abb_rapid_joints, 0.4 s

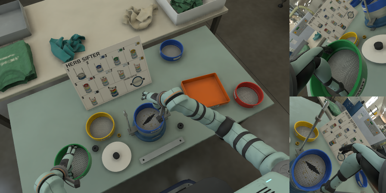R joints 58 12 -25 99 67 -125 72, 536 -14 242, -1 0 -100, 94 34 -1, 81, tips 13 -17 99, 18 97 100, 4 97 101. L joints 19 36 21 105 89 -112 21, 472 390 154, -3 -7 -100, -94 34 0, 81, tips 1 17 96, 17 -110 90, 4 -110 92. Torso joints 255. Base. Camera 195 158 1062, 43 -17 -89, -43 -90 -3
T_ROB_R: MoveAbsJ [57.6,12.4,-24.8,99.2,67.0,-125.0,71.8], vmax, fine, tool0;
T_ROB_R: g_MoveTo 80.6;
T_ROB_R: Set_thumb [12.8,-17.2,99.1];
T_ROB_R: Set_index [18.2,96.7,100.4];
T_ROB_R: Set_middle [3.6,96.7,101.0];
T_ROB_L: MoveAbsJ [18.9,35.6,20.6,105.2,88.6,-112.2,21.1], vmax, fine, tool0;
T_ROB_L: g_MoveTo 80.6;
T_ROB_L: Set_thumb [0.5,17.4,96.3];
T_ROB_L: Set_index [17.1,-110.1,89.9];
T_ROB_L: Set_middle [4.2,-109.6,91.9];
Set_torso [255.1];
Set_base [0.0,0.0,0.0];

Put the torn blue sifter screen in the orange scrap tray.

T_ROB_R: MoveAbsJ [51.4,13.4,-34.8,94.0,53.0,-104.3,65.3], vmax, fine, tool0;
T_ROB_R: Set_thumb [12.8,-17.4,99.1];
T_ROB_R: Set_index [18.2,96.9,100.4];
T_ROB_R: Set_middle [3.7,96.8,100.6];
T_ROB_L: MoveAbsJ [14.6,26.5,22.5,95.6,76.3,-99.1,0.8], vmax, fine, tool0;
T_ROB_L: Set_thumb [13.9,51.0,61.3];
T_ROB_L: Set_index [22.6,-120.0,81.0];
T_ROB_L: Set_middle [0.2,-132.6,68.9];
